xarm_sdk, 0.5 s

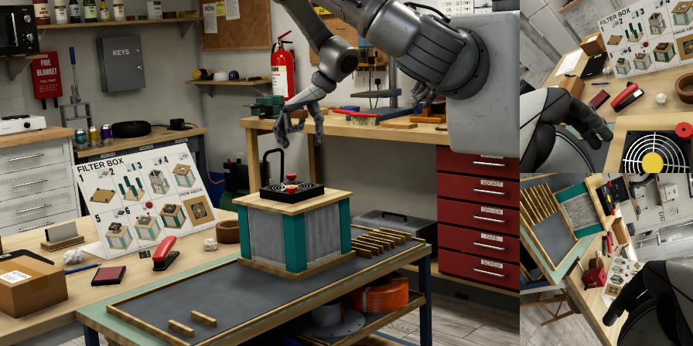R 624 -522 342, 57 1 -82, 5 100 5, 25, tips 14 22 134, 16 80 135, 7 47 80, -11 43 71. L 535 127 337, 1 -2 -100, -80 -60 0, 64, tips 12 -11 134, 25 -91 135, 7 -91 136, -11 -43 71. Base. Camera -639 1319 617, 73 -65 -21, -67 -74 -7
right.set_servo_cartesian([624.1, -521.6, 341.7, 176.8, 34.5, 175.5])
right.set_gripper_position(205)
right.move_thumb(13.9, 22.2, 134.5)
right.move_index(16.2, 79.7, 135.0)
right.move_middle(6.7, 47.0, 79.8)
right.move_ring(-10.7, 43.2, 70.9)
left.set_servo_cartesian([534.9, 127.2, 337.1, 179.9, -1.3, -53.0])
left.set_gripper_position(528)
left.move_thumb(12.0, -10.7, 134.2)
left.move_index(25.3, -91.1, 135.4)
left.move_middle(6.7, -91.4, 135.5)
left.move_ring(-10.5, -43.2, 71.0)
base.move(0.0, 0.0, 0.0)

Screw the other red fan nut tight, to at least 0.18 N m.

right.set_servo_cartesian([624.5, -521.8, 341.5, 176.9, 34.5, 175.5])
right.set_gripper_position(206)
right.move_index(16.2, 79.3, 135.0)
right.move_middle(6.6, 47.1, 80.0)
right.move_ring(-10.9, 43.5, 70.2)
left.set_servo_cartesian([519.1, 135.5, 341.8, 179.7, -0.8, -52.9])
left.move_thumb(11.6, -10.5, 134.2)
left.move_index(25.3, -91.3, 135.4)
left.move_middle(6.6, -91.6, 135.6)
left.move_ring(-10.6, -43.5, 70.8)
